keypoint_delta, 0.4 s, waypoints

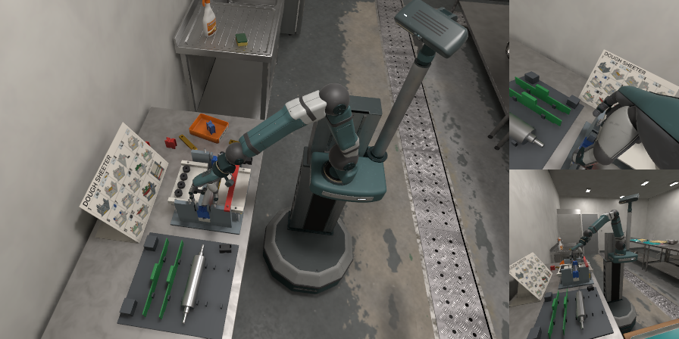R -166 1065 644, -4 95 -32, -99 0 12, 44, tips 15 6 124, 15 87 126, 7 44 74. Base. Camera 1305, 2 80 59, 100 -2 0

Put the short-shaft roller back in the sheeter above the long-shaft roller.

R500500500496500501504500499i500500500m500500500 B616500500
